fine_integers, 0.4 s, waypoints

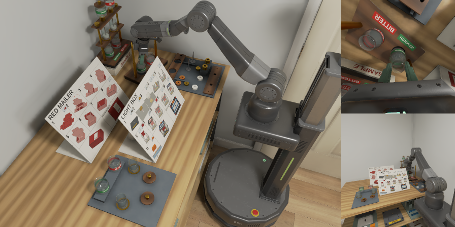R 762 -122 115, 14 9 -99, -53 85 0, 34. Base. Camera 162 1042 1165, 22 -61 -76, -94 -34 0
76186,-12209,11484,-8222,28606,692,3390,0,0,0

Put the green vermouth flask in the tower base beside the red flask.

76146,-12160,10466,-8222,28606,692,116,-4,2,0
